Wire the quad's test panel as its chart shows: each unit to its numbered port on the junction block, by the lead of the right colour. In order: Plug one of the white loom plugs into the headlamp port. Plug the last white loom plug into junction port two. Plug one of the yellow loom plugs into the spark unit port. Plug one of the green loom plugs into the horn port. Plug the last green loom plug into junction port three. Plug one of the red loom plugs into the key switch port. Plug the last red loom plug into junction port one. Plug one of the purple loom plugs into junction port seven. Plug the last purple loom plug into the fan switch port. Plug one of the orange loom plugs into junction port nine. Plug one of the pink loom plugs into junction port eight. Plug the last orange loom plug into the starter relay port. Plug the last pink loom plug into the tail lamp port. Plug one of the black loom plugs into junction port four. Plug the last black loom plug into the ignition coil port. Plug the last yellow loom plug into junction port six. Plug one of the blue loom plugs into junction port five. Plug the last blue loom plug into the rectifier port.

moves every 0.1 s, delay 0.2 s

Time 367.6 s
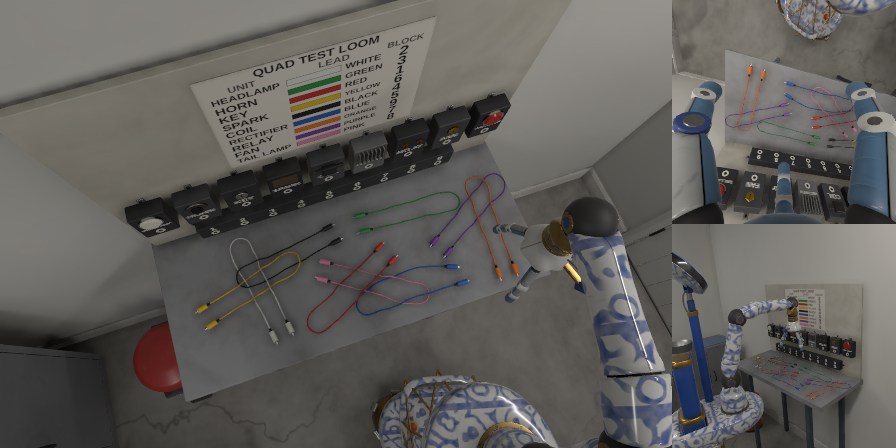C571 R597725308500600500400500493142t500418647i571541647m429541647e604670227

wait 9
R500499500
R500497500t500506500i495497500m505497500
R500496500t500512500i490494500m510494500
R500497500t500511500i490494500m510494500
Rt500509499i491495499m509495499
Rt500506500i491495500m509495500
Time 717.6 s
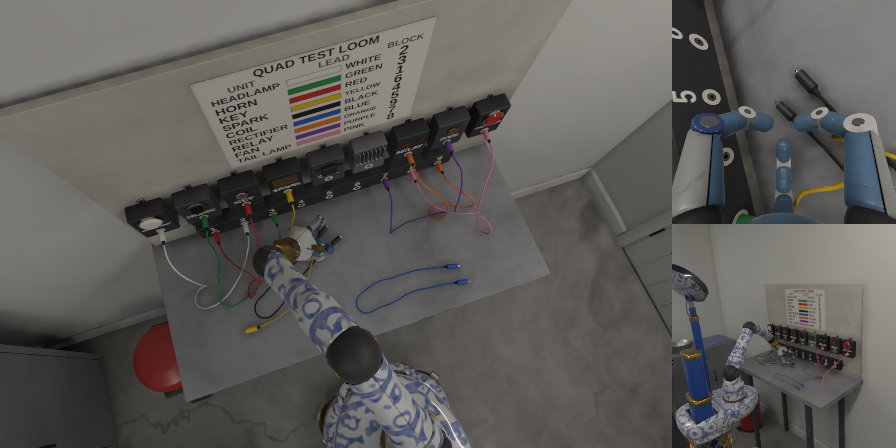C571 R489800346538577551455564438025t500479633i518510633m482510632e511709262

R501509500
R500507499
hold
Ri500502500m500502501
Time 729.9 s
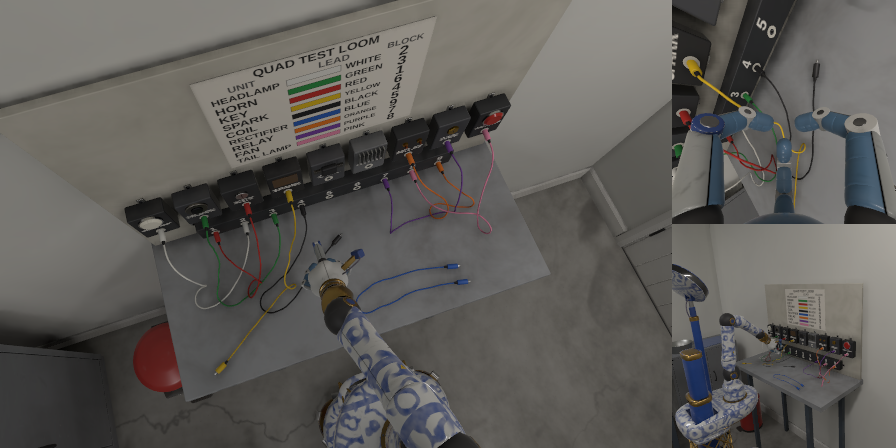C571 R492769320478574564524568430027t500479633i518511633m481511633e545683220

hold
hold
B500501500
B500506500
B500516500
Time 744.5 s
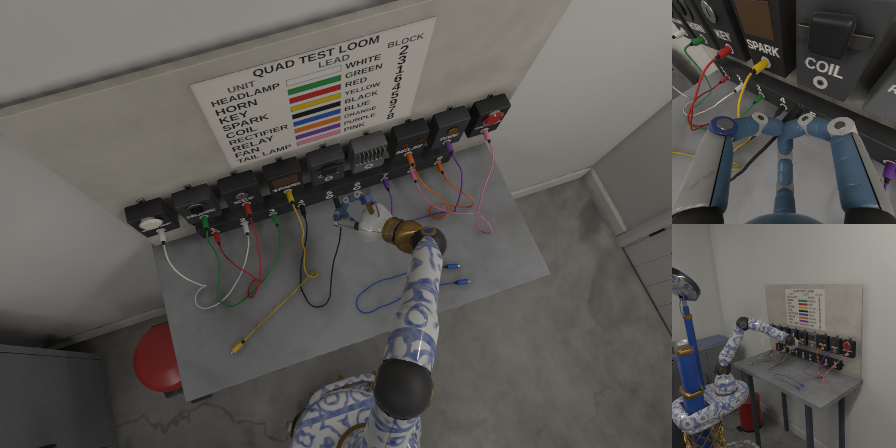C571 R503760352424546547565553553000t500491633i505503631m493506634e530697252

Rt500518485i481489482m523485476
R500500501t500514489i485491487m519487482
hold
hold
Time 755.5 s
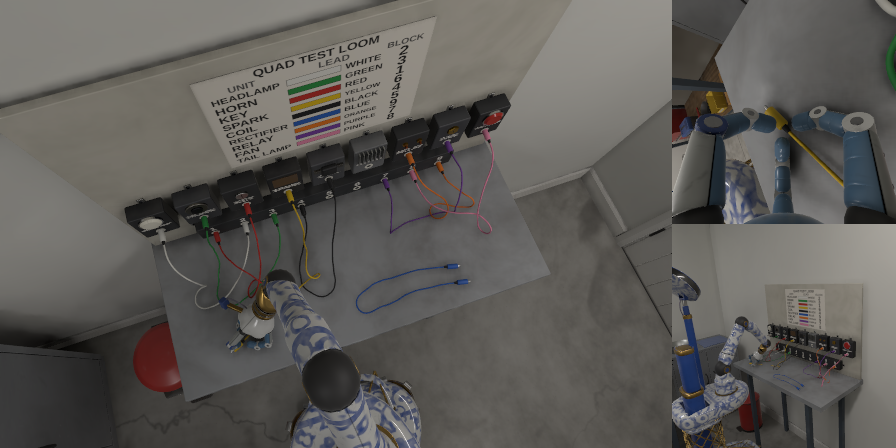C571 R441804273454577456556564553018t500484633i516507632m484507632e501699251

Rt500504500i495500500m505499500
Rt500504500i495500500m505499500
Rt500499500i495499500m505499500
R500501500m505499500
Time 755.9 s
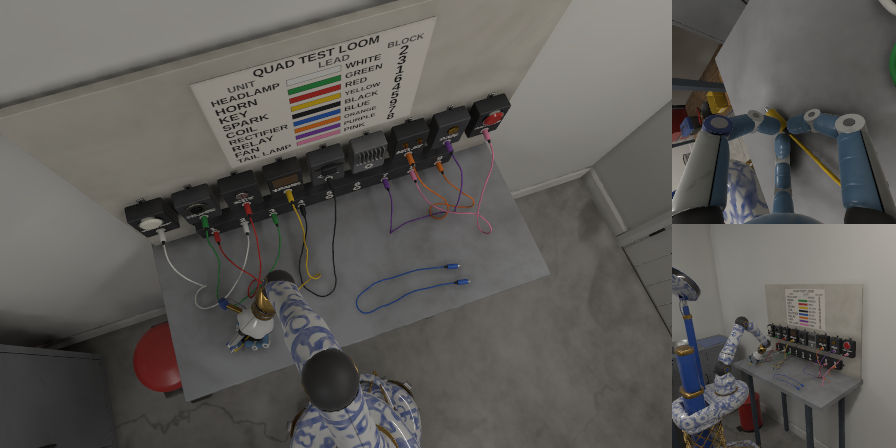C571 R440805273454577456555564553009t500487632i511505632m489505632e500700251

R500494500i496498500m500501500
R499485499t500504498i495498497m505499497
R500478499i495498495m506498495
R501476500t500505498i494497495m507497495
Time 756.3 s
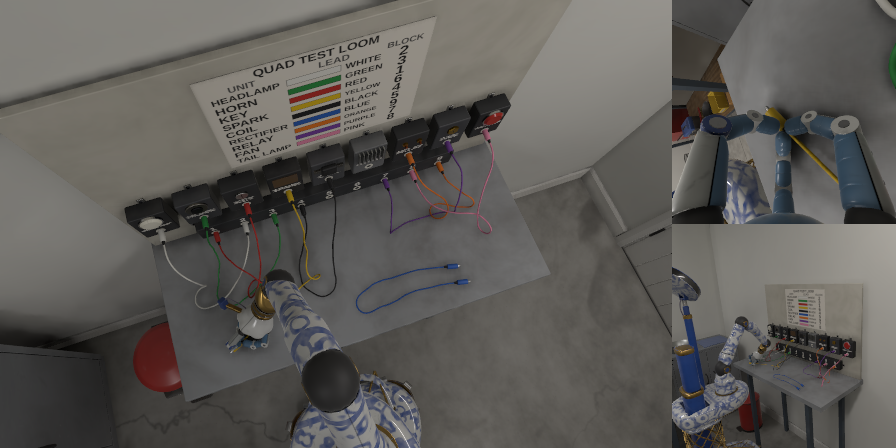C571 R440802273454577456555564553006t500487632i508504633m490505633e501698250

R500482500t500504498i493497495m508497495
R499491500m508497495
R500497501t500503499i492497495
Rt500503499i491496494m509496494
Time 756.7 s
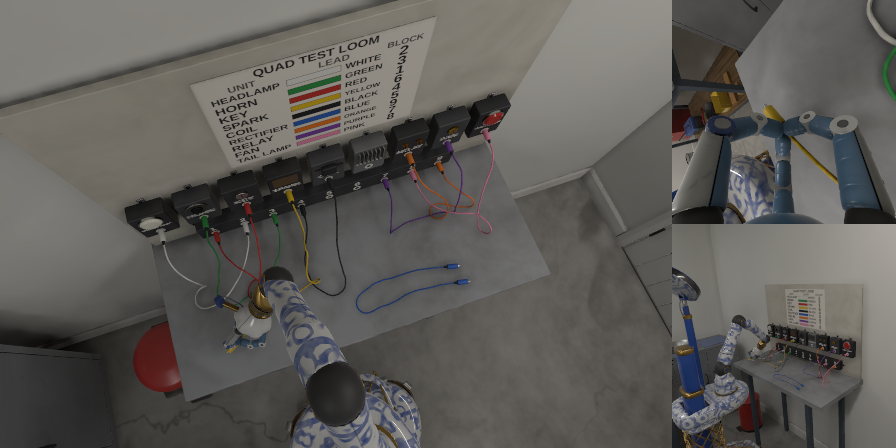C571 R440794273454577456555564553001t500491630i508503632m492504632e503696246

Rt500504498i490496493m510496493
Ri489495492m511495492
Rt500505497
Rt500506497i488495491m512494491
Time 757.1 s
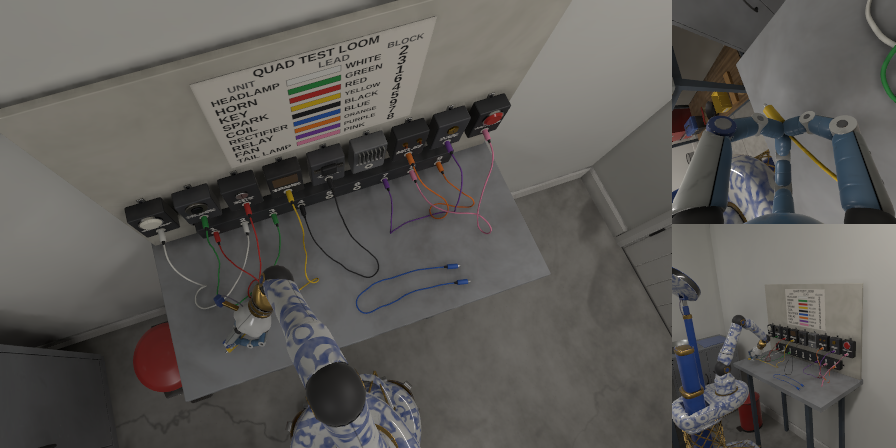C571 R440794273454577455555564553001t500492630i508503632m492504632e503696246

R501498500500501500500i487494490m513494490
R508488503500505500500t500507496i486494489
R517477506500509501500i485493488m514493488
R525467509499513501500
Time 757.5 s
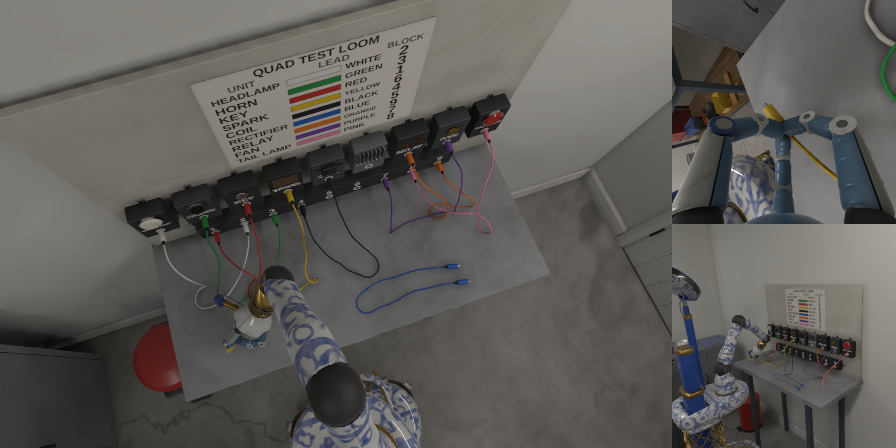C571 R442792274452577457557564551001t500493630i508503632m492504632e504694244

R529461512499517501500t500508495i484492487m516492487
R532460512499518501500
R534460513499518501500t500509493i483492485m517491485
R535462514499518500500t500510493i482491484m518491484
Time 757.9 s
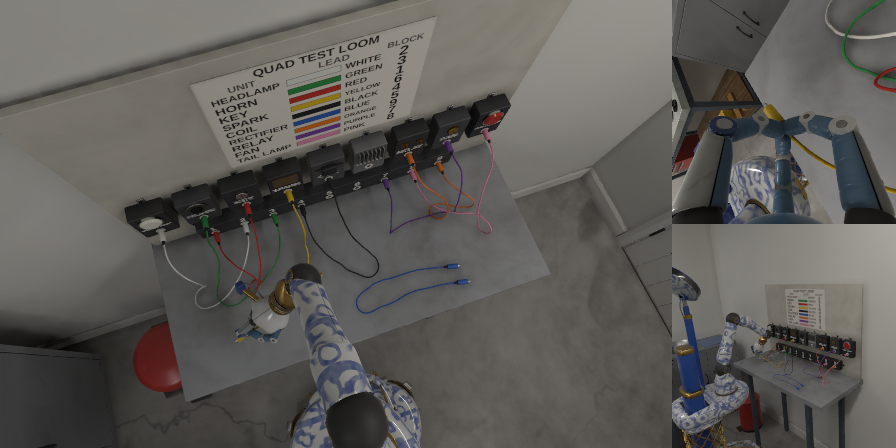C571 R454776279442575469566566536000t500493630i508503633m492503633e513687231

R535465515499518500500i481491484
R536469515500519501500t500511492i481491483m519490483
R537472516500519501500i480490482m520490482
R539476516500518501500t500512491i479490481m520490481
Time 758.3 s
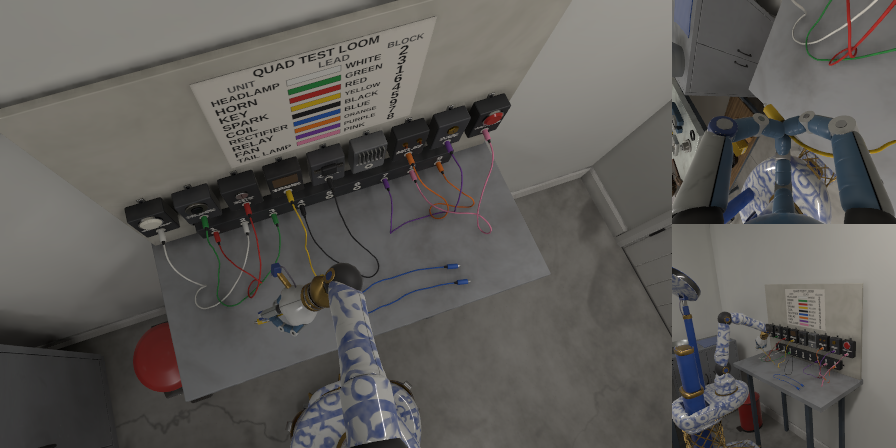C571 R469760286435575487573567515000t500493630i508503633m492503633e520684219

R540480518499518501500t500513491i479490480m521489480
R542485519499518501500t500513490i478489479
R544490520500519501500i478489478m522488478
R545495521501519500500t500514489i477488477
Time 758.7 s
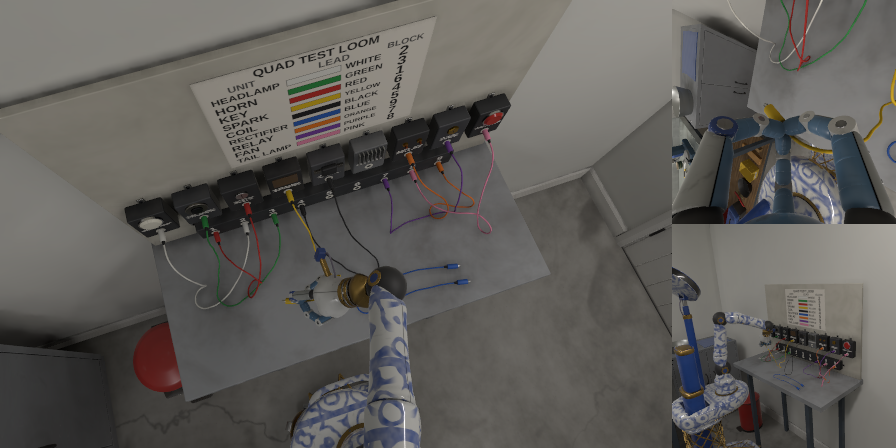C571 R487751294432573505573568494000t500493631i508503633m492504633e523683213

R545499522501518500500m523488477
R545504524500518501500t500515488i476488475m524487476
R543508525500519501500
R540512527501520500500
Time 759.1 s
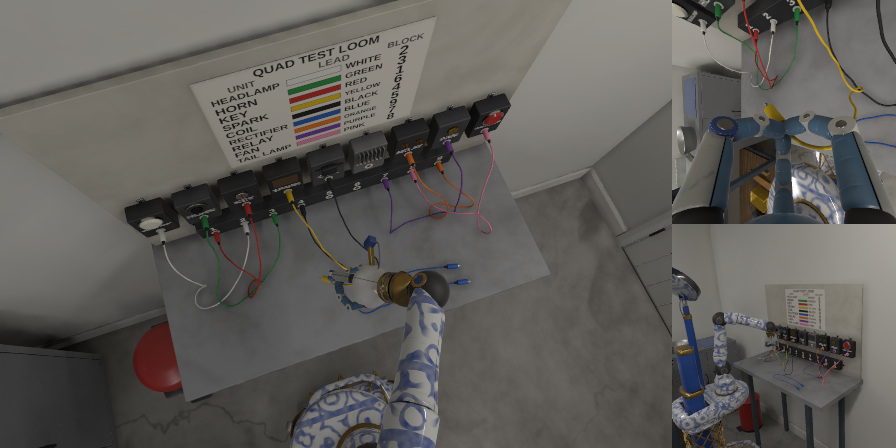C571 R507751305435572524567569474000t500493631i508503633m492504633e525683215

R536516528501519500500
R530520530501519500500
R523524532501519500500
R515527533501519500500
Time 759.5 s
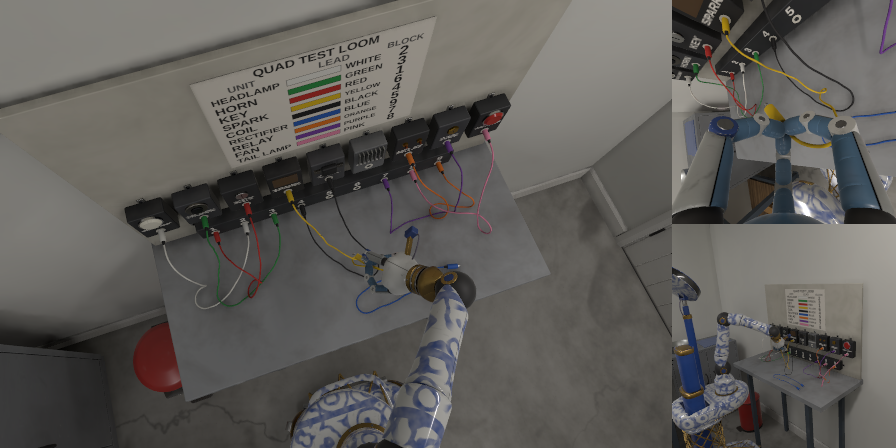C571 R524757318444571542556570456000t500493631i508503633m492504633e526685222

R509531535502520500500
R501534536502520500500
R496536537502519500500
R492537538502519500500
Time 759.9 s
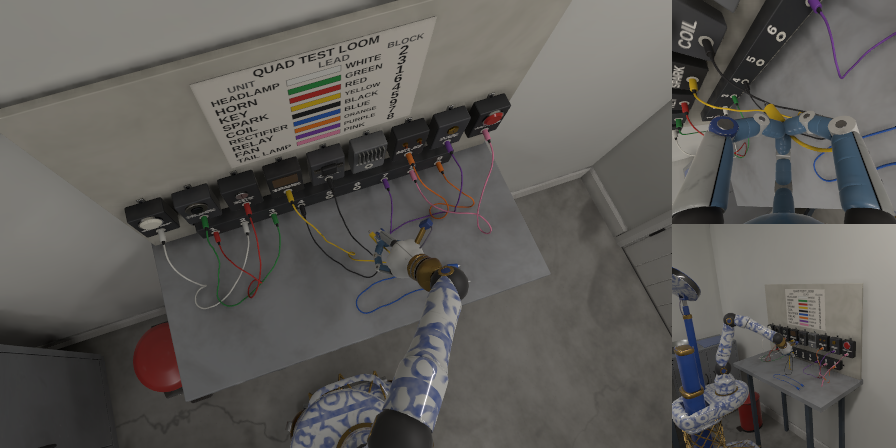C571 R529770334458570557541571443000t500493631i508503633m492504633e526687232

R488538537502518500500
R487532533501515499500
R487525531501511499500
R488516530501506500500
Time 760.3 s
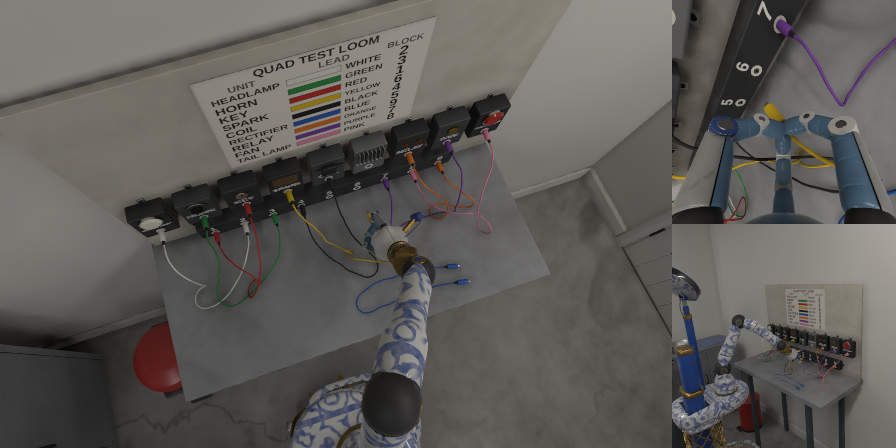C571 R525786350473569567525572435000t500493631i508503633m492503633e524693246

R489509527501503500500e491513520
R491504518
R494501509
hold
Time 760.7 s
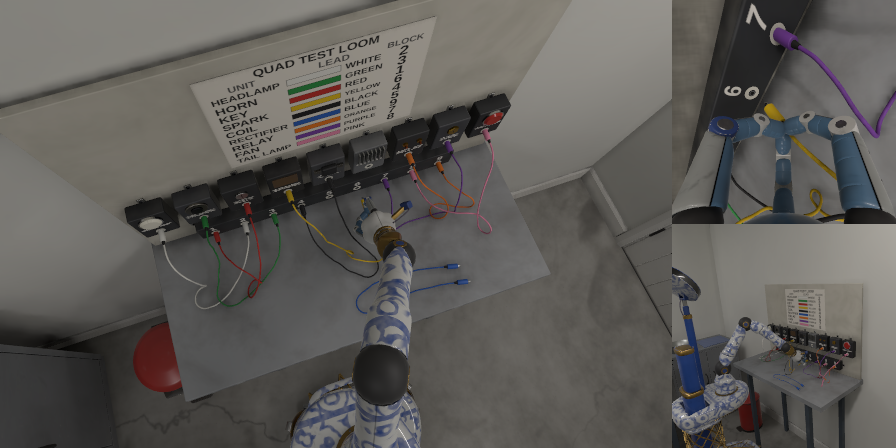C571 R522791361477569569521572434000t500493631i508503633m492504633e521698254

hold
hold
R498499504501499500500
R496498509502498500500
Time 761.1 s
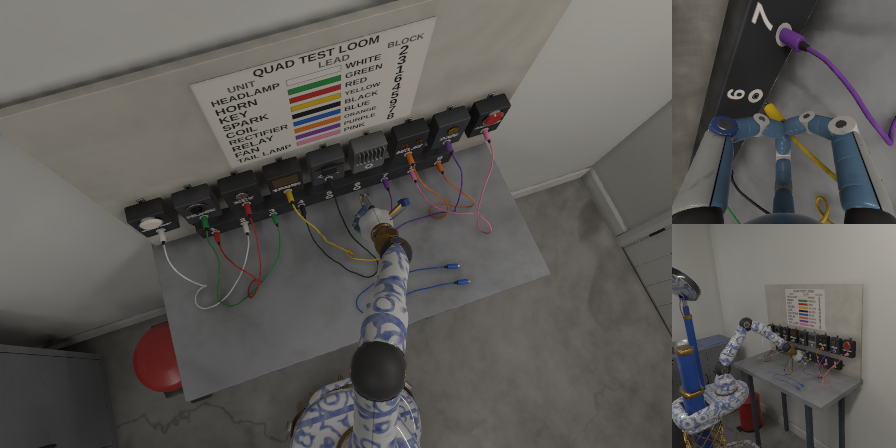C571 R521791361477569569521573435000t500493631i508503633m492504633e520699255

R496498510502497500500
R497497508
R497499506501499500500
R497501505
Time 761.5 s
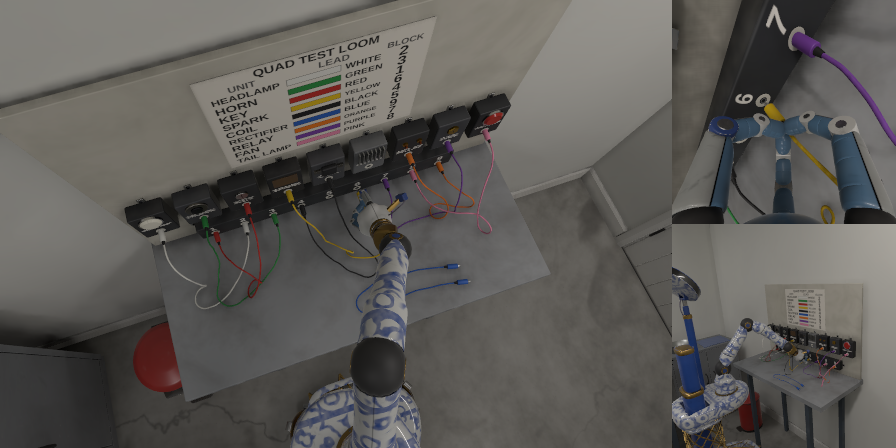C571 R520790365475567570523574437000t500493631i508503633m492504633e520700257

R498501504
R497501504
R497501504
R498500504
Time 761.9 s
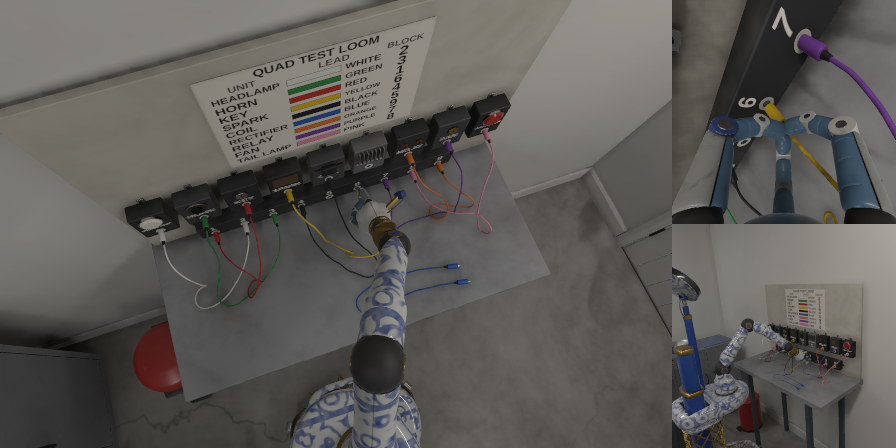C571 R519791366475567570523574438000t500494631i508504633m492504633e520701258

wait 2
R498500504
hold
R498500503
hold
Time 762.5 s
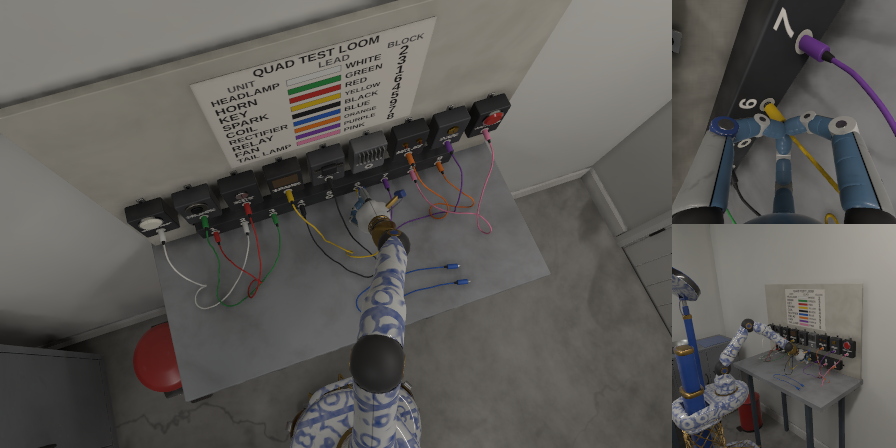C571 R519791367475567570523574438000t500494631i508504633m492504633e520701258

hold
R498499505
R498499507
R497499507
R496500507
R497501506t500515488i475486475m524486475
